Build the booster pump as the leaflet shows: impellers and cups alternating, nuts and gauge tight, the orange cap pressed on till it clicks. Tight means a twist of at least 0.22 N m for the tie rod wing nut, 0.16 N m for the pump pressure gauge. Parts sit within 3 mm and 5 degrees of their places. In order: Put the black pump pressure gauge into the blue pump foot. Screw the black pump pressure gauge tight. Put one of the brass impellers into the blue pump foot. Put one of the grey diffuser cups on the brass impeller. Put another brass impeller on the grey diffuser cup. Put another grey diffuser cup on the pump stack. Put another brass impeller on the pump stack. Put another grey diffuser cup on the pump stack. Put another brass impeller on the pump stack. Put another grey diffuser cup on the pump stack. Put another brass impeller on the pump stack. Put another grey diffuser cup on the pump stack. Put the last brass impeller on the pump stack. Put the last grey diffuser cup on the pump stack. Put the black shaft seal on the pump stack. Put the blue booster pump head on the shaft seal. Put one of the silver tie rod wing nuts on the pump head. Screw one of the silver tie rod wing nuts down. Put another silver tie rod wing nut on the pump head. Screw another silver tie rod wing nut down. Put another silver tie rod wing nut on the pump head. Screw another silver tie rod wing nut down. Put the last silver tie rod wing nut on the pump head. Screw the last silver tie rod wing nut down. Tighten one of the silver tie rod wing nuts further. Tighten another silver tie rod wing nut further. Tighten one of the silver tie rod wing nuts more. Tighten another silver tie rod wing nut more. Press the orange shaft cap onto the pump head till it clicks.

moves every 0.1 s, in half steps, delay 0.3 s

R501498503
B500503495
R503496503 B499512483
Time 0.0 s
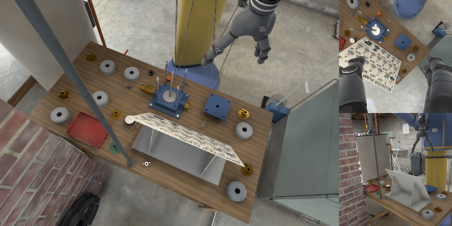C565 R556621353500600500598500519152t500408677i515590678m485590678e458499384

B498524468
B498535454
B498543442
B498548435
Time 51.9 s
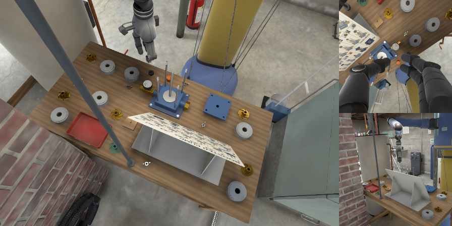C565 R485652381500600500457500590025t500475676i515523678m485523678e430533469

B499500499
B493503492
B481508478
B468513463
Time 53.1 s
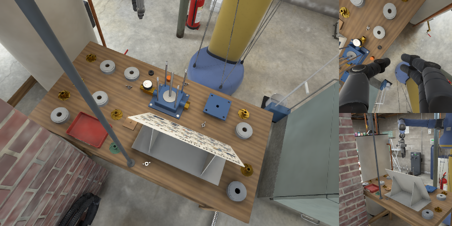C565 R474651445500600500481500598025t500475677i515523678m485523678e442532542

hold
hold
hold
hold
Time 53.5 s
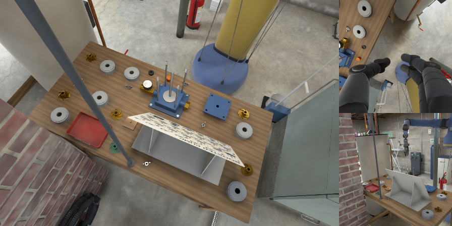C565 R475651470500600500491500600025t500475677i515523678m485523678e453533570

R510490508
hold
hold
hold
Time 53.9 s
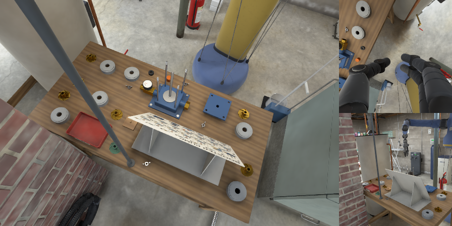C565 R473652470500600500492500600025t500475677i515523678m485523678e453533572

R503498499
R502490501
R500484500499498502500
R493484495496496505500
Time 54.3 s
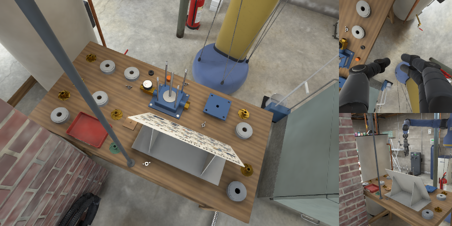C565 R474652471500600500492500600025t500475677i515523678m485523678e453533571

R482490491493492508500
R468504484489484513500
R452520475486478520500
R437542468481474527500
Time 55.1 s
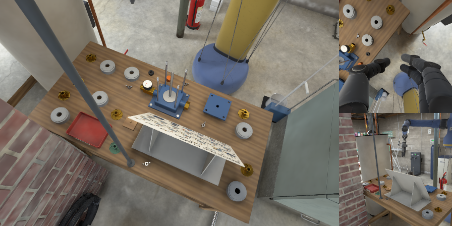C565 R462654464486598488474508596026t500475677i515523678m485523678e453535575

R421568460482470542500
R419570461483472545500
R419572461485472546500e497558497
R422570462487474546500e499554480
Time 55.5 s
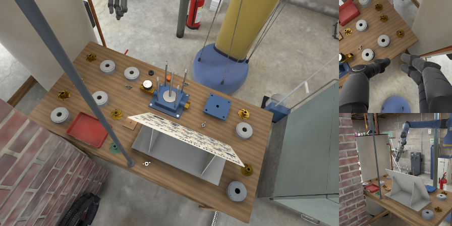C565 R443670454466589469449510585026t500475677i515523678m485523678e452543576

R422568462487476546500e503556465
R424570463489478545500
R426566464489480545500
R437558470491482541500
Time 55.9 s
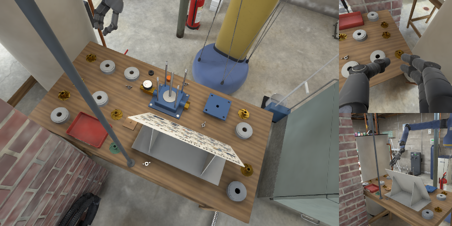C565 R424686445448571453431497573026t500475677i515523678m485524678e451554573

R449542476494488534500
R468528484495492524500
R483516489496494516500
R495506496496498509500
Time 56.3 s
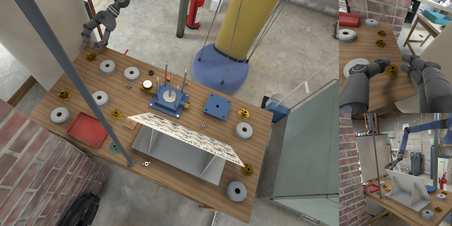C565 R407700436436550442425478562026t500475677i515523678m485524678e453567559

R500498500
hold
hold
hold
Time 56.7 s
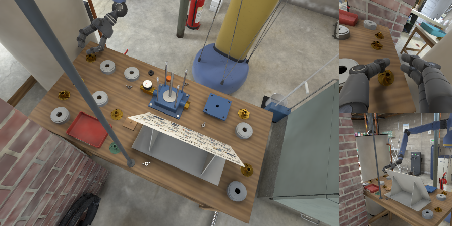C565 R402705433433541438426470560026t500475677i515523678m485524678e455573552

hold
hold
R503496503
hold
R502496501
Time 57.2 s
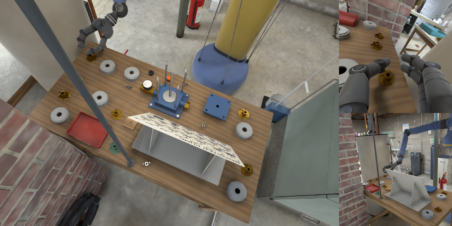C565 R402705433433540438426470560026t500475677i515523678m485524678e455573551

hold
hold
R504502501
R504510501
R506524500
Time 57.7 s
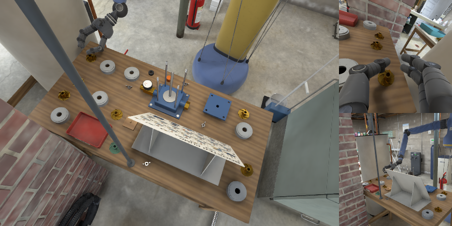C565 R402705433433540438426470560026t500475677i515523678m485524678e455573552

R506536500502500501500
R506540500
R506538500
R506526500
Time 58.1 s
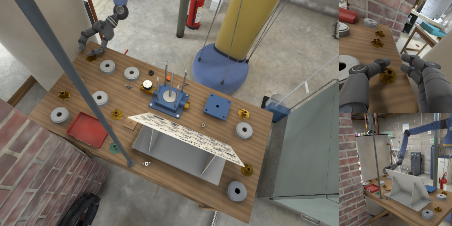C565 R402710433433541438426470560026t500475677i515523678m485524678e456576550

R506514502
R504504501
hold
hold
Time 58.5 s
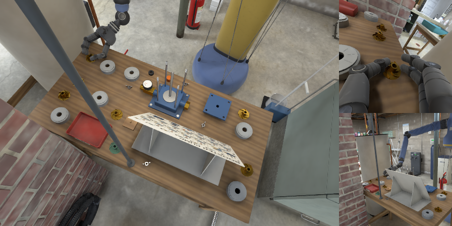C565 R403718433433541438426469560026t500475677i515523678m485524678e458582546

R502498501
R501496503
R503494503
hold
R502492501t500499500
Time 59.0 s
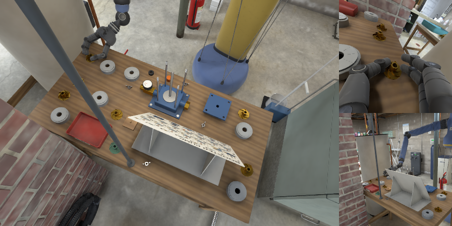C565 R403718433433541438426469560025t500476676i515523678m485524678e458583546

hold
hold
hold
Rt500507500m500491500
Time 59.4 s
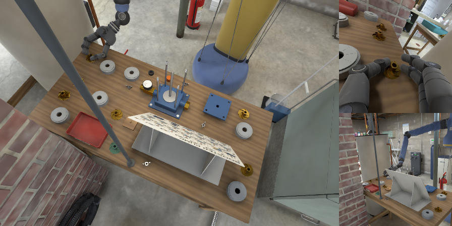C565 R403717434433541438426469560026t500475676i515523678m485524678e458582546

hold
hold
R504496501t500504500m500496500
Rt500505500m500494500
Rt500507499m500492499
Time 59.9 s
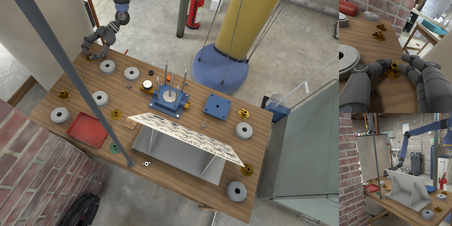C565 R403717434433541438426469560018t500480677i515523678m485517678e458582546

Rt500507498m500490497
Rt500508497m500489495
Rt500508496m500487494
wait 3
R503488499
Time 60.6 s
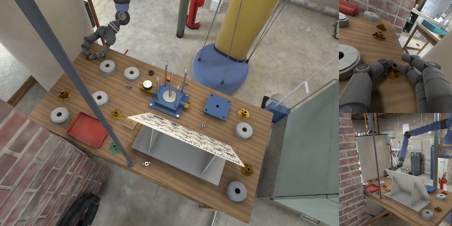C565 R403717434433541438426469560015t500482677i515523678m485516679e458582546

R505478498
R513464494
R524450488
R543438478501504498500
R558430466503506499500
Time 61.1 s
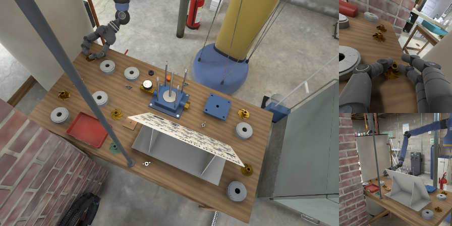C565 R403716433433541438426469560015t500482676i515523678m485516679e458581547

R576430456502506501500
R588430448502508501500
R591432445502510501500
R594432444502510501500
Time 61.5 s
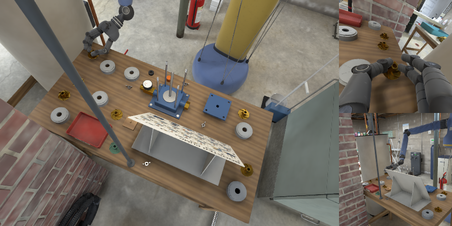C565 R411704429432542440427469561015t500482676i515523678m485516679e456573549

R596434444502510501500
R595434446502510501500e511518466
R593434445502510501500e516530459
R594432444502510501500
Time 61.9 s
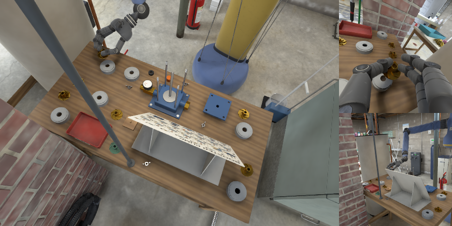C565 R430689417428542445432468566015t500482676i515523678m485516679e457570545

R587440450502508501500
R578446457502508501500
R576448456502508501500
R574448457501508503500e548604458
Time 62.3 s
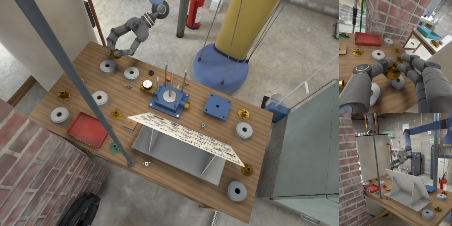C565 R451675405424543451436467570015t500482676i515523678m485516679e459577538

R574450457499508504500e562600444
R576450456499510504500e576612435
R582450454501510503500e589622435
R584454453500510504500e597606436
